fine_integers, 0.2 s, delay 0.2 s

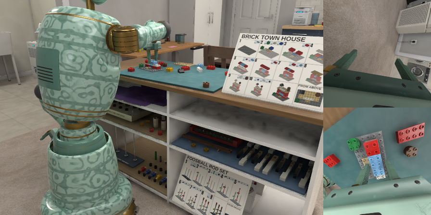R 623 21 845, 0 -2 -100, 97 -24 1, 43. L 18 392 362, -43 63 -64, -4 70 72, 110. Base. Camera -648 -1021 1148, 74 57 -36, 60 -80 -1
62298,2128,84463,24639,19269,-143,4335,1765,39231,36156,2981,-25213,-10502,11000,0,0,0

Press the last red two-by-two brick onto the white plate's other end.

61841,2282,86115,24641,19274,-166,4335,1770,39227,36148,2980,-25213,-10502,11000,-21,1,0
